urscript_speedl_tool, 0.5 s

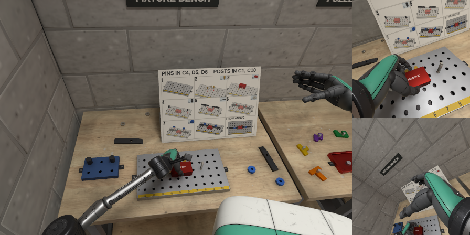R 387 383 520, -97 17 17, 17 -4 99, 96, tips 15 -12 123, 21 106 124, 4 106 125, -13 107 122, -28 104 102. L 51 825 520, 43 90 5, 12 0 -99, 39, tips 15 -9 124, 14 -79 125, 6 -45 63, -10 -43 56, -22 -42 51. Base. Camera 888, 3 71 70, 100 -4 0

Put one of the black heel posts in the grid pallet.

speedl(in_tool([0.000, 0.000, 0.000, 0.00, 0.00, 0.00]), a=5) # right
rq_move(0) # right
set_thumb([0.000, 0.000, 0.000]) # right
set_index([0.000, 0.000, 0.000]) # right
set_middle([0.000, 0.000, 0.000]) # right
set_ring([0.000, 0.000, 0.000]) # right
set_little([0.000, 0.000, 0.000]) # right
speedl(in_tool([-0.101, -0.023, -0.129, 0.22, 0.18, -0.25]), a=5) # left
rq_move(135) # left
set_thumb([0.000, 0.006, 0.000]) # left
set_index([0.000, -0.013, 0.000]) # left
set_middle([0.000, 0.002, 0.019]) # left
set_ring([0.000, 0.004, 0.014]) # left
set_little([0.001, 0.005, 0.011]) # left
set_base([0.000, 0.000, 0.000])
